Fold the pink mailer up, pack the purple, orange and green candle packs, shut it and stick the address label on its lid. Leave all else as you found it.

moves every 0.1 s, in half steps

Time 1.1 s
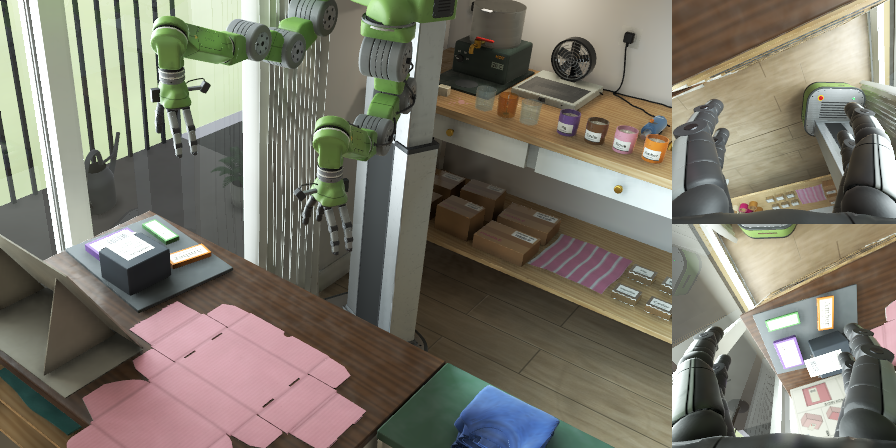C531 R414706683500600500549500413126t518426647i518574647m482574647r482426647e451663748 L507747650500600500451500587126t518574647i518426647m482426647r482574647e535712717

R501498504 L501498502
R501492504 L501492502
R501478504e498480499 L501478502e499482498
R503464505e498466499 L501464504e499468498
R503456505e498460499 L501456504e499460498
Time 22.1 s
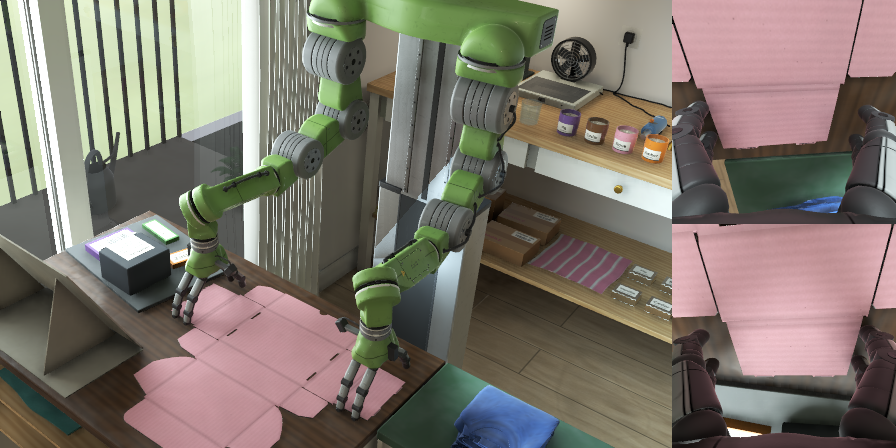C531 R444771611504600506439507421126t518414640i518586639m482586639r482415640e488705668 L535770544507599509561488578126t518585640i518414640m482415639r482585640e570711604

R545492541513500489500 L541492538516500488500m500503502
R544492543513500489500 L543490539516500488500
R544492543513500489500i500497502 L543490539516500486500
R545492541513500489500 L541492538516500486500i500505502
R547492542514500487500i500497501e513500514 L541492538516500488500m500503502
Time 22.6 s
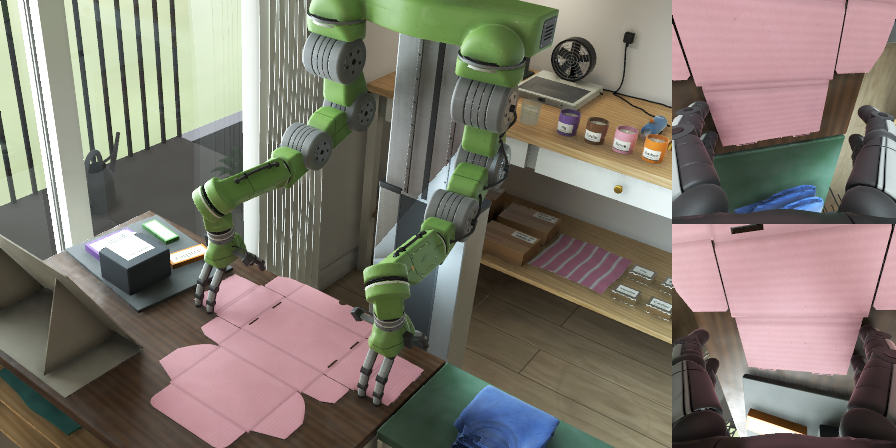C531 R454769621511598514439518422126t518414640i518586640m482586640r482415640e493702673 L544767553515597519560475576126t518585640i518414640m482415640r482585640e572707608

R547492542514500487500i500497501e513504514 L541492538516500488500e503490503
R545492541515500490500i500497501 L543492539516500486500
R545492541515500490500 L543492539518500486500
R545494541514500487500e513500514 L541492538518498486500m500503501
R543494541513500489500e513506514 L537494537516500488500i500502501e501482498
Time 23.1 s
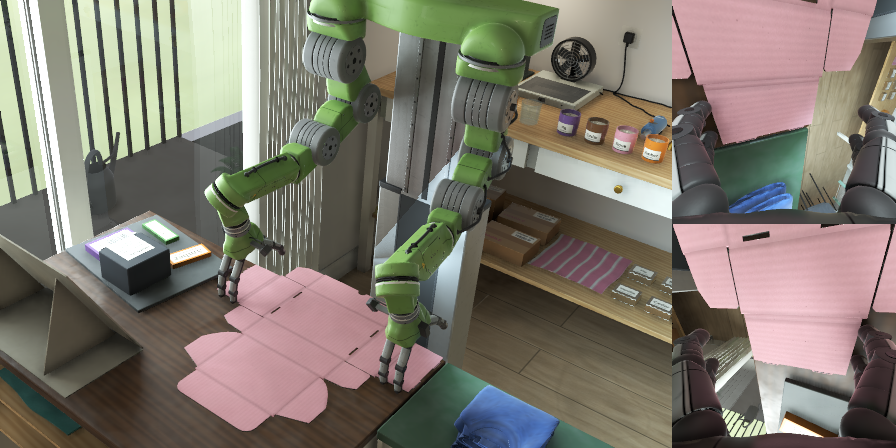C531 R466765632520595525442532425126t518414640i518585640m482586640r482415640e498701678 L555763563525592532556460572126t518585640i518416640m482415640r482585640e575702611

R538496535513500489500t500503502i500499501m500494503r500503502 L533496532513500489500t500498502i500503502m500507504r500496502
R528496526511500491500t500509505i500499500m500489506r500509505 L523498521511500491500t500492505i500507505m500511506r500490506
R517496515t500512507i500499500m500486507r500512507e500502500 L512496509t500488506i500511506m500512506r500487506
R501492498t500511505i500500499r500512505e492508490 L496492493505500497500t500488505i500512505m500513505r500488505
R485486479502500499500t500508502i500502499m500487504r500511503 L484486477500500500500t500492503i500514504m500511503r500489503
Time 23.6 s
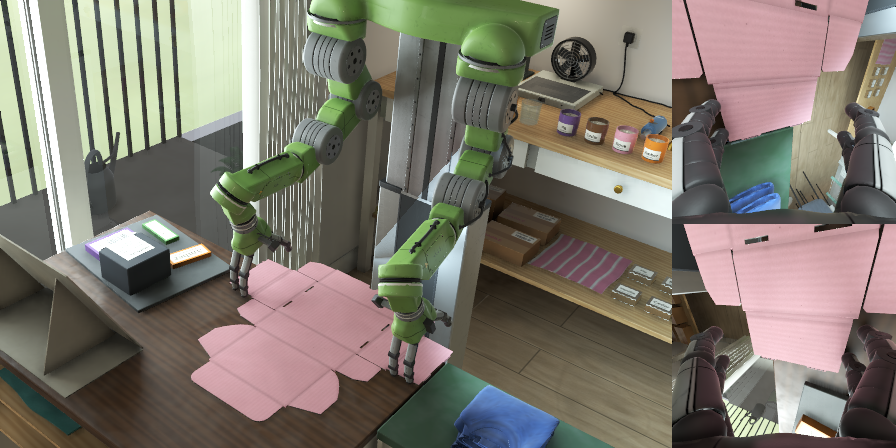C531 R470763635523593530443537427126t518427646i518584640m482575646r482427646e500702680 L558761565528589536555454570126t518573646i518426646m482427646r482572646e575699611

R469478462498500501500t500506501m500490502r500511501 L471478463497500503500m500510501r500490501
R463476455495500503500t500503500i500503499m500489500r500512500 L464478457495500505500t500497500i500511500m500513500r500488500
R469480460495500503500t500502500m500489500r500510500 L469482462495500505500t500496500i500511500m500510500r500490500
R478486473495500503500t500503500m500495500r500504500 L480486474495500503500t500492500i500505500m500505500r500496500
R491490489t500507500m500496500r500502500 L491492489t500490500i500504500m500502500r500498500
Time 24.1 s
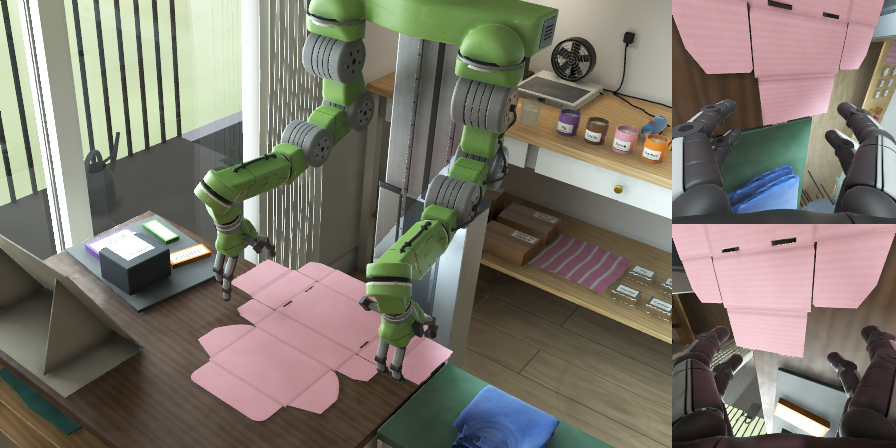C531 R462759625521594527442534426126t518433647i518588638m482560647r482441647e494699672 L550757555526591533556458572108t518564647i518440647m482441647r482559647e571696603

R498494499t500509500 L498496499498500501500t500494501i500512501m500513501r500488501
Rt500500501i500492504m500493501r500507501 Lt500502500i500502500m500501500r500499500
Rt500509503i500476510m500477501r500523501 Lt500499500
Rt500499500i500494504m500500499r500500499 Lt500497499
Ri500495504m500505499r500494499
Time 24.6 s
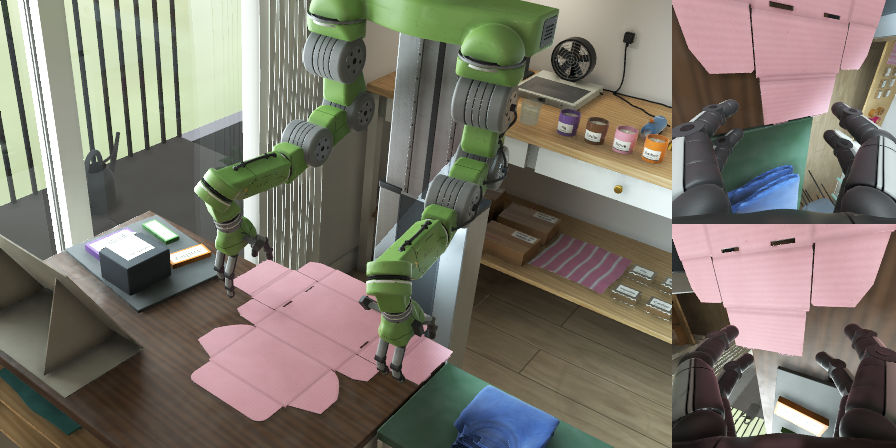C531 R462758625521594526442534426118t518441648i518575645m482549647r482451648e493699672 L550757555525591532556459572100t518559647i518442647m482443647r482557647e571696603

R500502500t500496498i500497501m500512499
Rt500500499i500490502 L499500502
Rt500503499i500490501 L499500502
Ri500489501
R499500502t500508501i500491503m500490501r500510501
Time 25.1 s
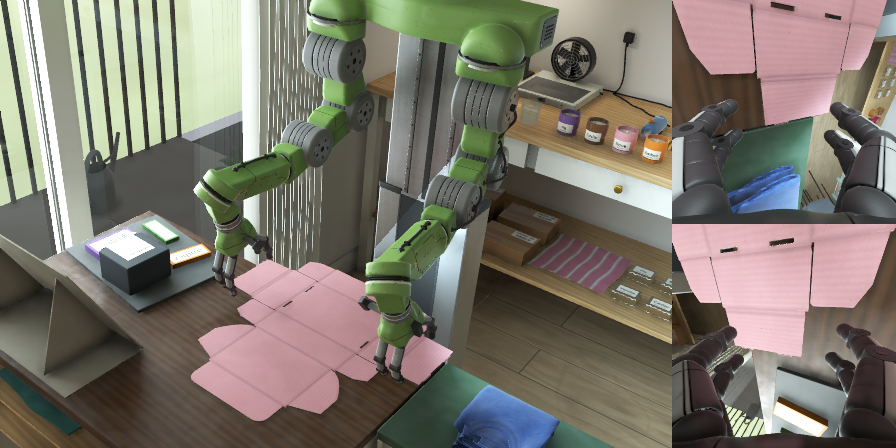C531 R462759625521594526442534426106t518442646i518563647m482558647r482442647e493699672 L550757555525591532556459572099t518558647i518442647m482442647r482558647e571696603

Rt500518501i500476504m500473500r500527500
Rt500499500i500498499m500502500r500498500 B496501500
B486504500
Rt500491499i500509497m500513499r500487499 B472509500
Rt500496500i500503499m500507499r500493499 B458514500
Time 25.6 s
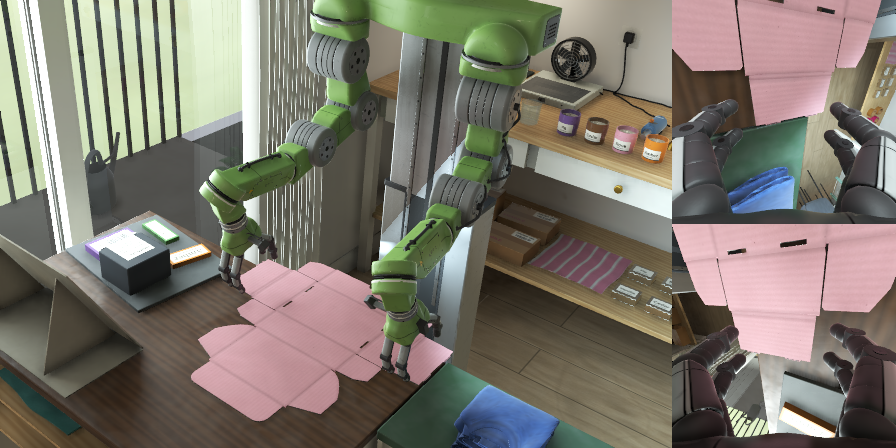C531 R467760629522594526442534426100t518443647i518559647m482555647r482445647e498699675 L555758559526591532556459572099t518558647i518442647m482442647r482558647e576696607

B448517500
Rt500499500i500499500 B444518500
B446517500
B453515500
B464511500
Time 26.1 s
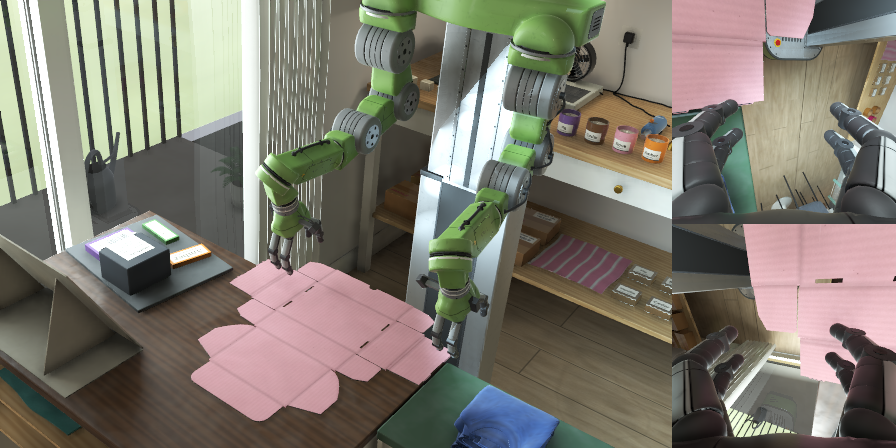C531 R491758645520594526442533426100t518442647i518558647m482558647r482442647e521699691 L580757576525592532556460572100t518558647i518442647m482442647r482558647e599696623

B479507499
R491504495
hold
hold
hold
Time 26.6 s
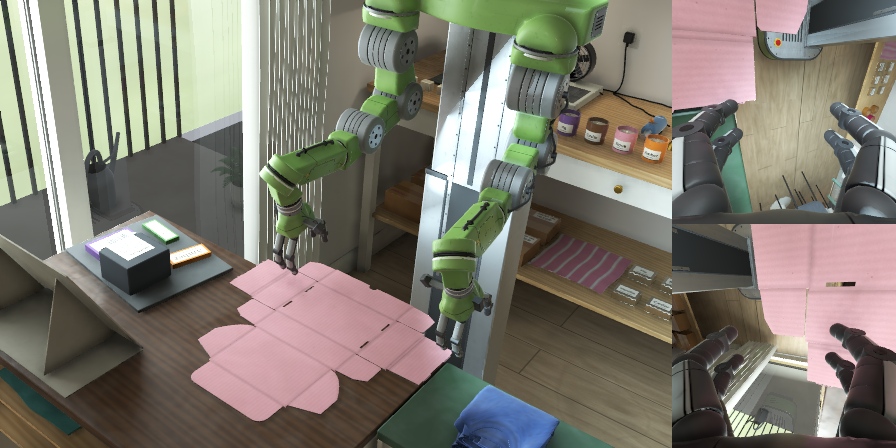C531 R494759647521594526442534426100t518442647i518558647m482558647r482442647e526699694 L582758577525591532556459572100t518558647i518442647m482442647r482558647e603696626

hold
hold
hold
hold
hold
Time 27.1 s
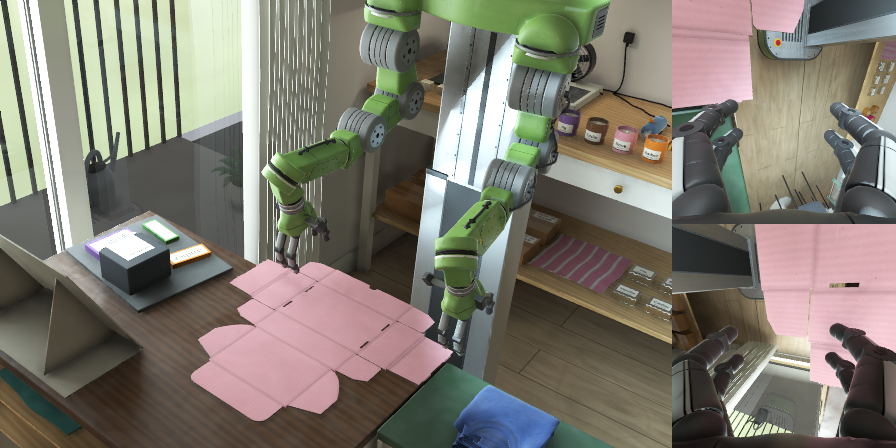C531 R495759648521594526442533426100t518442647i518558647m482558647r482442647e526699694 L583757578525591532556459572100t518558647i518442647m482442647r482558647e603696626

hold
R489498493497510495500t500503500m500499500r500501500 L491498510497510503500
R476494483492524490500t500508500i500494500m500494500r500506500 L482494522492524506500
R457490469489542480500t500512500i500489500m500489500r500511500 L467494539487544511500
R439488456485556473500i500489500m500489500r500511500 L453492549483560516500
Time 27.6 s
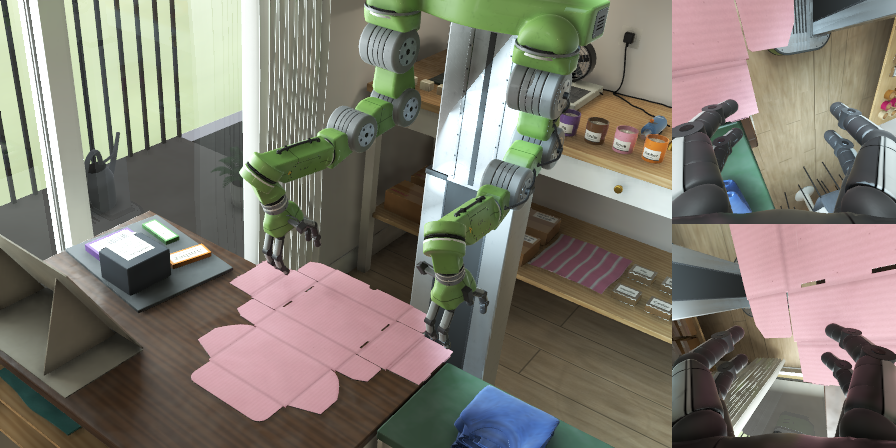C531 R489758642536592515431537438084t518451647i518551647m482551647r482449647e520697691 L578757582525595519574468560100t518558647i518442647m482442647r482558647e604700632

R425488448479566469500t500506500i500489500m500489500r500511500 L443492555481570518500
R422488443477572469500t500503500i500489500m500489500r500512500 L439492556479572517500
R422486443478574467500t500504500i500489500m500488500r500512500e424502496 L440492558478574519500e535528561
R425486442478574467500t500506500i500490500m500490500r500505500 L443492557478576521500
R429486443477574469500t500507500i500495500m500495500r500505500 L443490555478576521500
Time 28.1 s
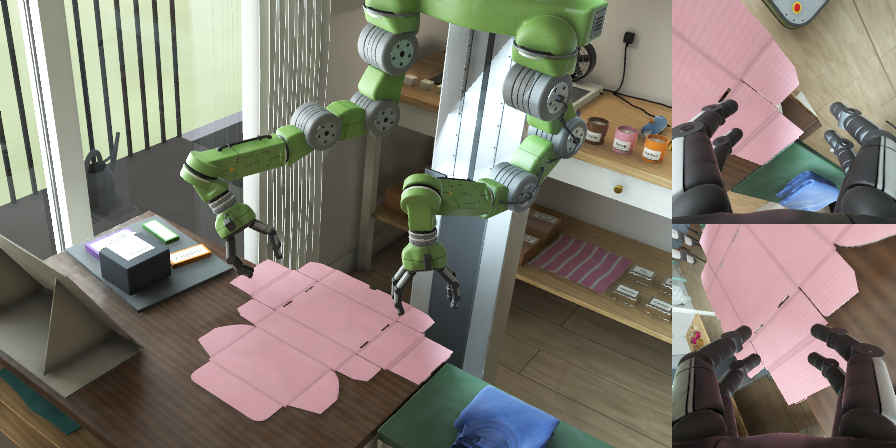C531 R469755625557576469418554481061t518459647i518536647m482535647r482463647e499694686 L561755596511598486599490503100t518558647i518442647m482442647r482558647e613710649

R429486443479574469500t500509500i500496500m500497500r500504500 L445490556480574519500
R429488441480576468500t500507499i500488498m500488498r500514498 L445494556480574519500
R431492442478574467500t500501500i500498500m500499500r500502500 L445496556480572519500
R441500444481568472500t500504499i500496499m500496499r500504499 L449506557483560516500
R456512449484558477500t500501500i500505500m500505500r500495500 L453518558488546513500
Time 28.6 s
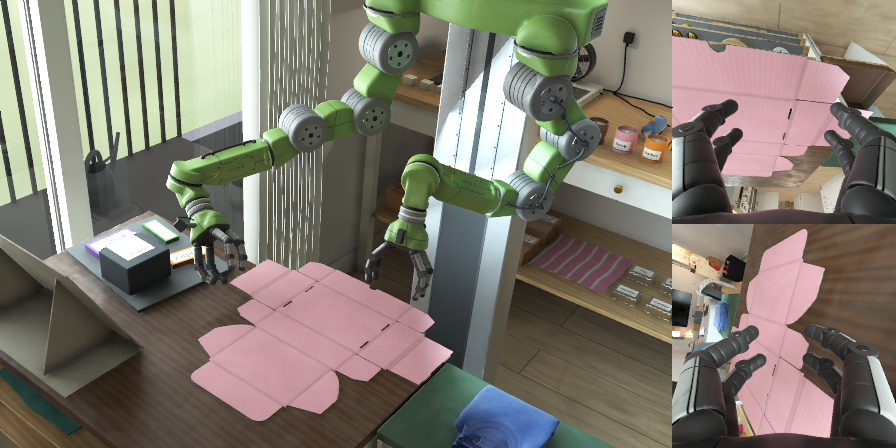C531 R451752609542552426437576518047t518467646i518530646m482530646r482471646e491697689 L545754610482594471584499446100t518558647i518442647m482442647r482558647e624719656

R484532458488542484500i500503500m500503500r500497500 L459532557493528509500
R507548469492524492500 L466538555497512503500
R516546479497512497500 L475534545
R518534488 L483524531
R514518495 L494512515
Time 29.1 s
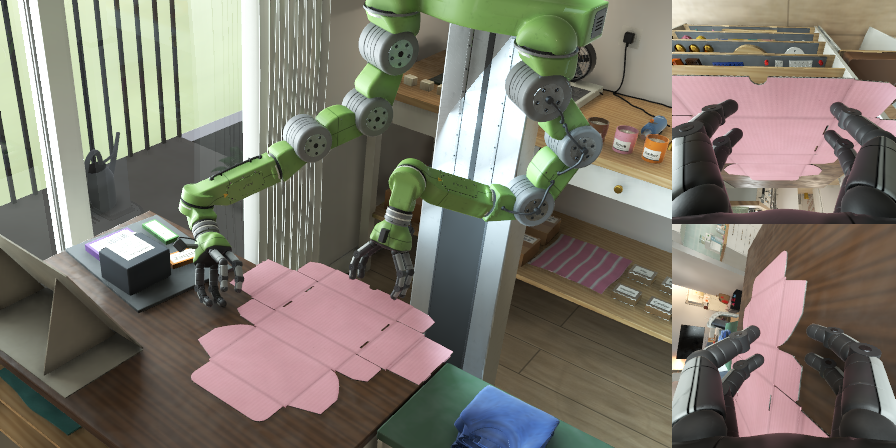C531 R452762602533546418445580523050t518467646i518532646m482532646r482468646e493703689 L538762621478593470579499439100t518558647i518442647m482442647r482558647e626721655

Re508518502 L500504506e500498500
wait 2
Rm500503500
Rm500503501
hold
Rm500504501
L504498499
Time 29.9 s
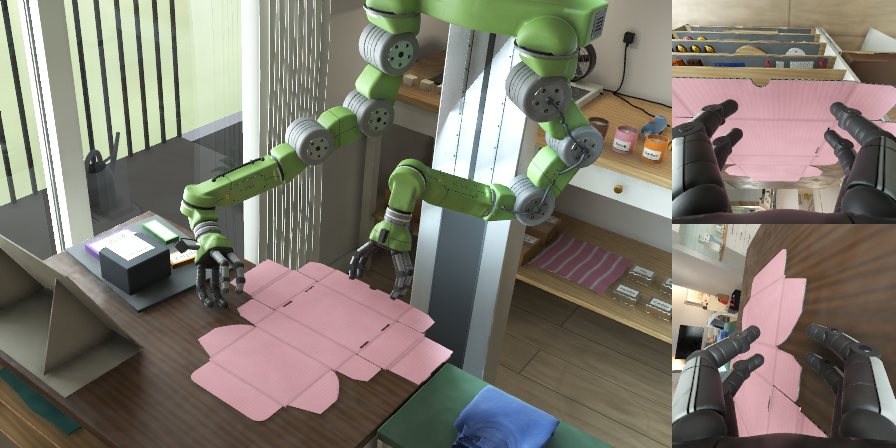C531 R452762602533547418445580524050t518467646i518532646m482532647r482468646e495706689 L538763622477593470579500439100t518558647i518442647m482442647r482558647e626721655

hold
Rm500504500
L502500501
Rm500505500
L502504501
L502512501
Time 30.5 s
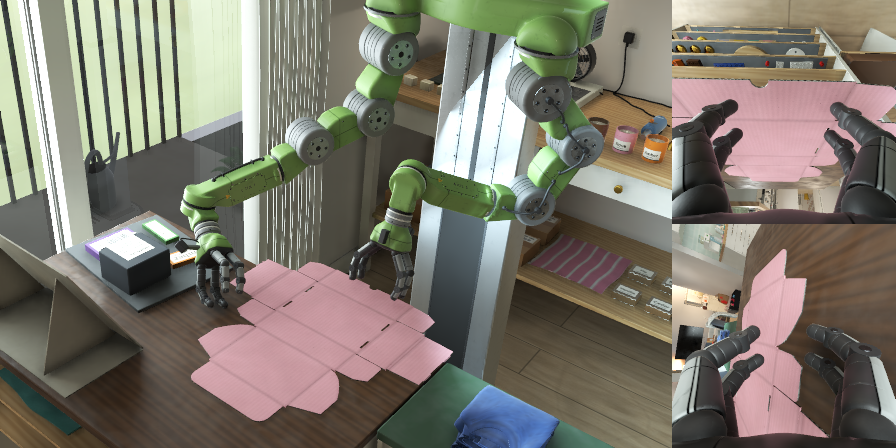C531 R452762602533547418445580524050t518467646i518532646m482532647r482468646e495706689 L538763621477593470579500439100t518558647i518442647m482442647r482558647e626721655

L502522501
L502530501
Rm500505500 L501534502
L502532501
L502526501
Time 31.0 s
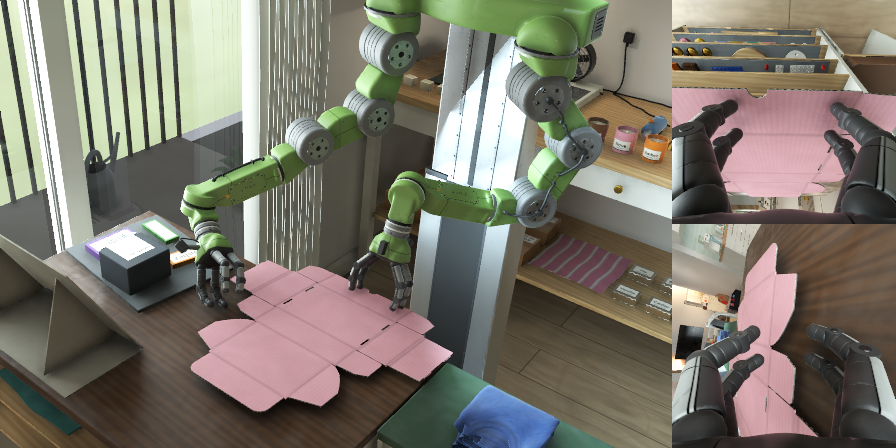C531 R452762602533547418445580524050t518467646i518532646m482532646r482468646e495706689 L538771621477593470579500439100t518558647i518442647m482442647r482558647e627723656

Rm500506500 L502520501
R505500495 L502512501
R512500485
R522500471
R533500457m500504501
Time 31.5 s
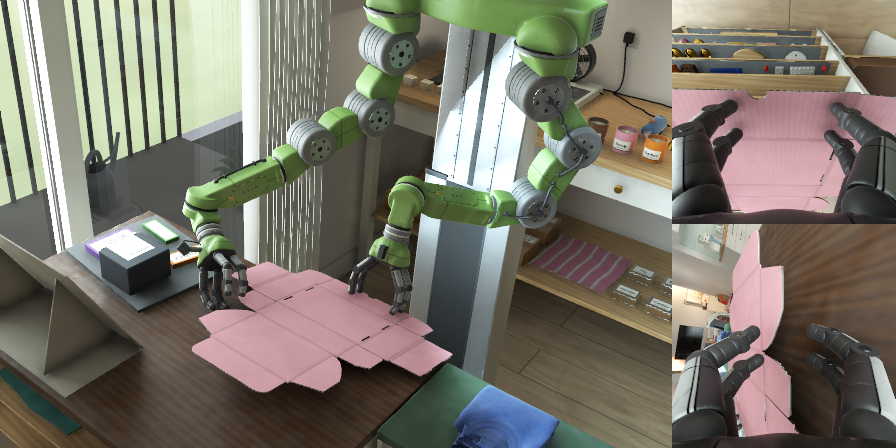C531 R455762598533547418445580524050t518467646i518532646m482535646r482468646e496706688 L538773622477593470579500439100t518558647i518442647m482442647r482558647e627723656

R541500447
R545500442m500502501
R545498442
R542496445m500501500
R538494450m500499500 Li500501500
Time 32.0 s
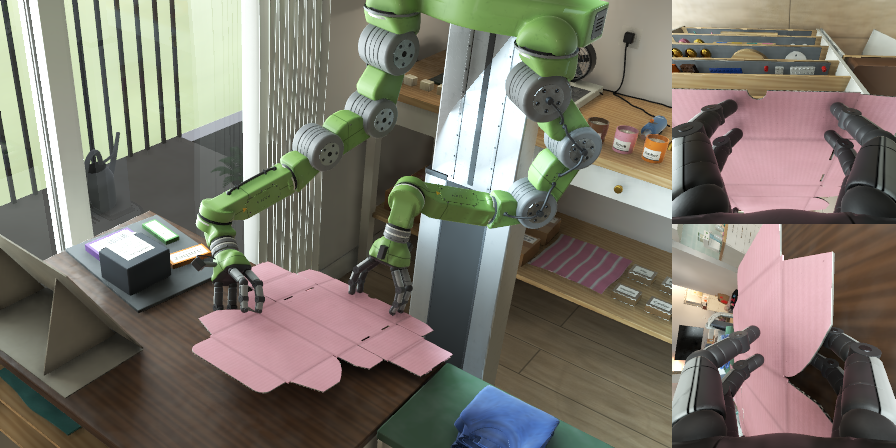C531 R464761585533547418445580524050t518467646i518532646m482536647r482468646e500706682 L538773621477593470579500439100t518558647i518441646m482442647r482558647e628723656

R535492456498500501500 L501498502
R530490465493498502500m500497499 L501490502
R528490481486496505500 L502480501
R520492495482494505500 L500466500499500502500
R515494506482494505500m500499500 L499456498495500503500
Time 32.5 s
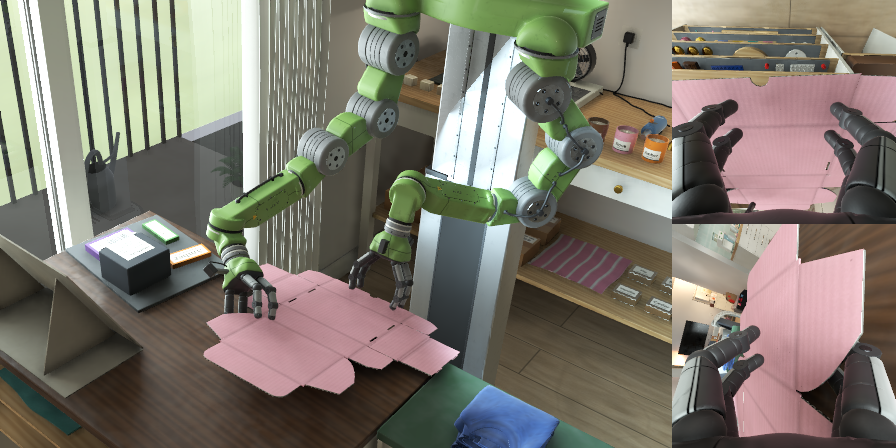C531 R472760577535540415442580514050t518467646i518533646m482533646r482468646e503708680 L538768621476592470579500439099t518558647i518442646m482442647r482558647e627723656

R508494508486496505500 L488452491487500511500
L477456479473500522500
L465464468460500533500
R502498501498500499500 L457474459450500538500
L456488457455500535500
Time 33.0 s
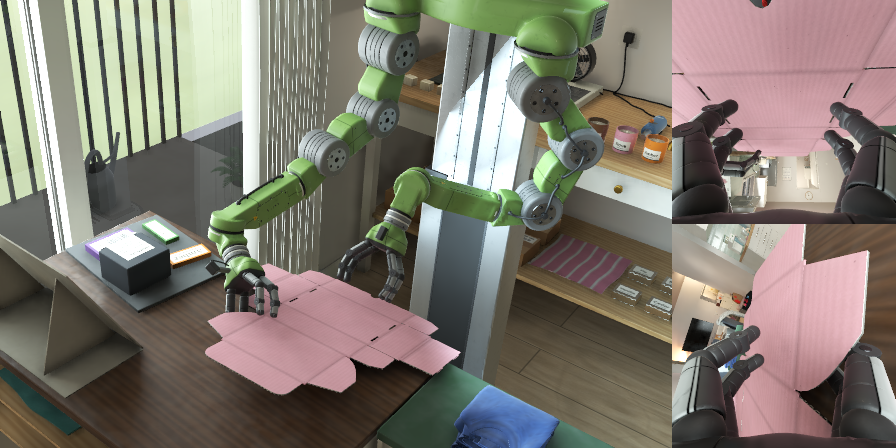C531 R472759578535536414441580509050t518467646i518533646m482533646r482468646e504709681 L529758613457571444579500439099t518558647i518442646m482442647r482558647e631724655

L459502460468500526500
L466518464481500516500
Ri500501501 L474526468
L480526474
L486520482
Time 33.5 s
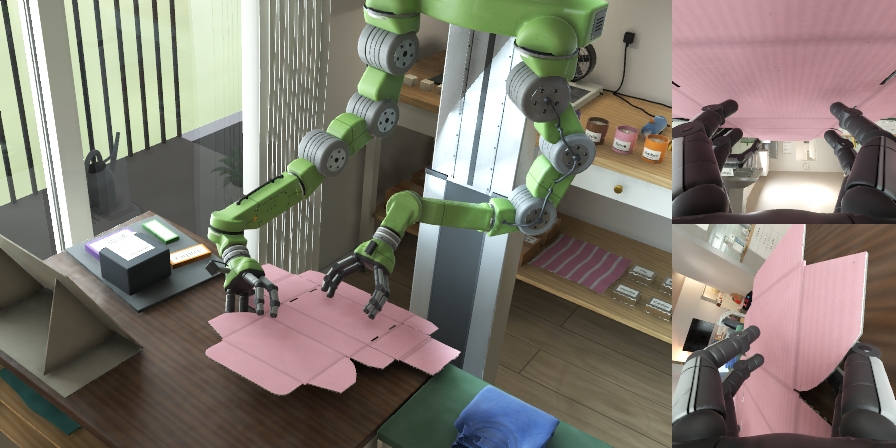C531 R472759578535536413441580509051t518467646i518534647m482533646r482468646e504709681 L521763604451561437579500439099t518558647i518442646m482442647r482558647e628728655

L492512490
hold
hold
Ri500499499
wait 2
Ri500499500
R504498501
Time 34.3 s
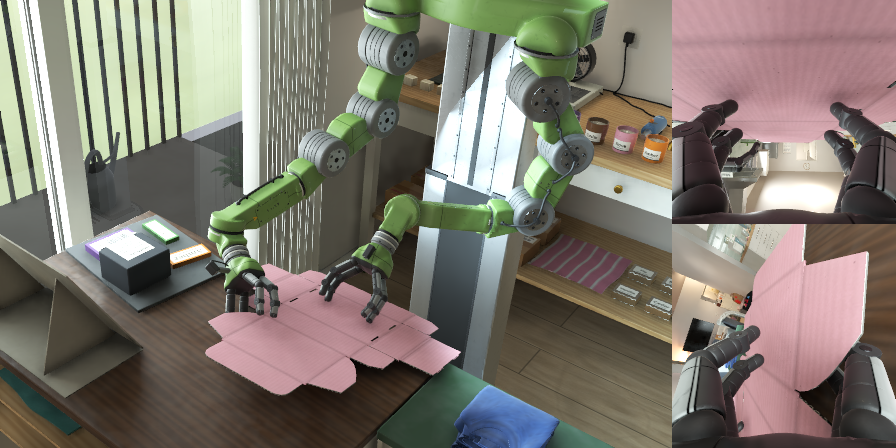C531 R472759578535536413441580509050t518467646i518533646m482533646r482468646e504709681 L520764603451560437579500439099t518558647i518442646m482442647r482558647e627728655

hold
hold
hold
R506492508493496504500 L502502501
R510484517485492508500 L502506501
R514474531473484513500 L501510502
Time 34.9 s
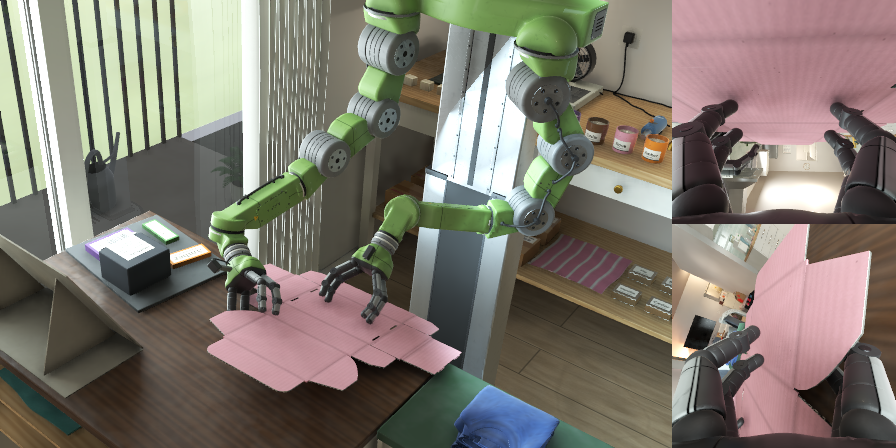C531 R473758580536533413439579504050t518467646i518533647m482533646r482468646e505711683 L520765603451560437579500439099t518558647i518442646m482442647r482558647e627728655

R518466540461478520500 L501512502
R524468548456472525500 L501518502i500499500
R527472553453466529500i500499500 L502524501
R526480555456462533500 L502528499
R526490555459458536500i500495499 Li500498501
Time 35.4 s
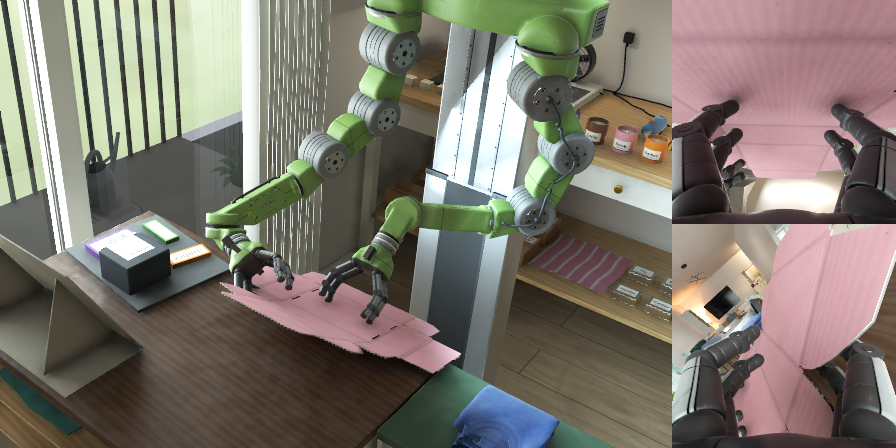C531 R480749592554511417427555460056t518467646i518539647m482533646r482468646e503714686 L520765603450559437579501438100t517559646i518443646m482442647r482558647e627728655

R524500556464454542500 L501528496t502498501
R524506554466454547500t500496500i500495498m500504500r500496500 Li500497502
R526508551473460545500t500493500i500498499m500508500r500492500 L503526497t503498501
R527508547479468540500t500493500i500500499m500508500 Li500496501
R526506540486478529500m500506500 Lt503497501
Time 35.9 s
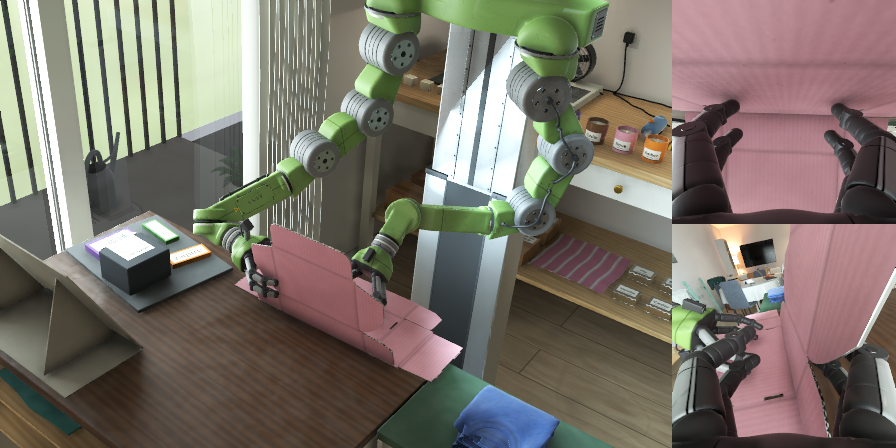C531 R487750606576516437435511425064t518461646i518541646m482540647r482462646e498713686 L520766603450560438579502438099t517559647i518444647m482442647r482558647e627728655

R528508535491488518500t500498500i500498500m500502500r500497500 Li500495500
R528508528495496511500t500493500i500503500m500505500r500493500 Lt503497500
R526508526496498505500t500490500i500508500m500509499r500490500
R524508525499500502500i500510500m500509499r500491500 Lt503497500i500495500
R521508522500500500500i500507500m500506500 Lt503497500
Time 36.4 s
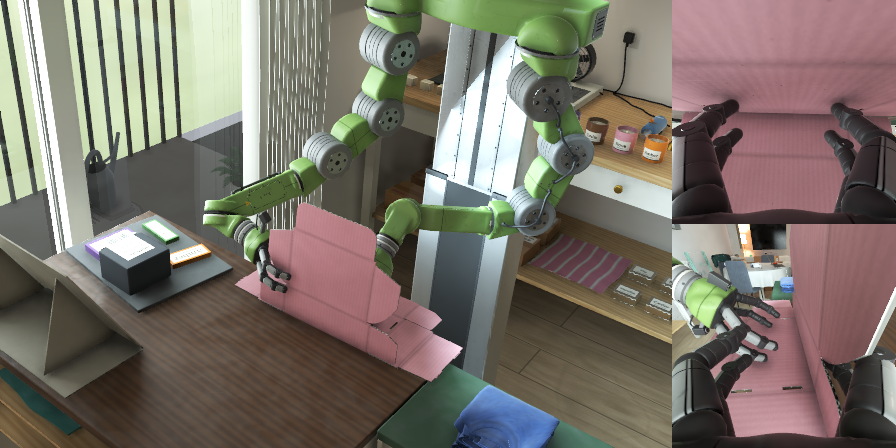C531 R493752615577521439438500421083t518451646i518550646m482553646r482452646e506717692 L520766603450559437578501438100t518559646i518443647m482442647r482558647e627728655

R519508522i500504500
R519510522i500501501m500497501
R517512521m500493501 Li500495500
R516512519i500497500m500490501 Lt503497501i500495499
R511512513i500497500m500488501
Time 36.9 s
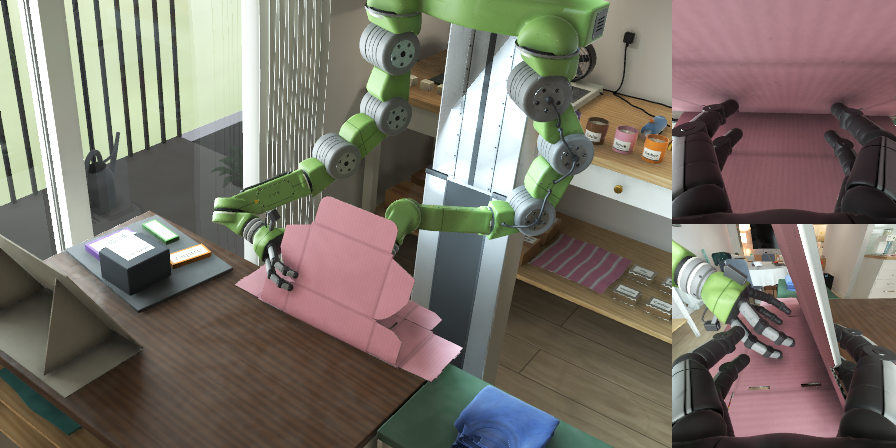C531 R497754620577521439438499421088t518450646i518553647m482559646r482450646e512719697 L520766603450559437578501438100t518558646i518443647m482442647r482558647e627728655

R508510508i500497500m500487501 Li500494499
Rm500488501 Lt503497500
Rm500488501
hold
R502502501m500489501
